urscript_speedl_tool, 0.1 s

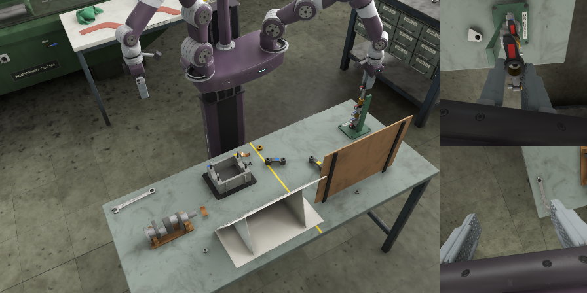R -368 862 1132, 0 100 0, 33 0 -94, 94. L 600 1078 1344, -1 100 1, -21 -1 98, 25. Base. Camera 1364, -5 73 68, 100 7 0

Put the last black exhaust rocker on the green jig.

speedl(in_tool([0.003, -0.005, -0.002, 0.00, 0.00, 0.00]), a=5) # right
rq_move(0) # right
speedl(in_tool([-0.003, 0.006, 0.028, 0.00, 0.00, 0.00]), a=5) # left
rq_move(216) # left
set_base([0.000, 0.000, 0.00])
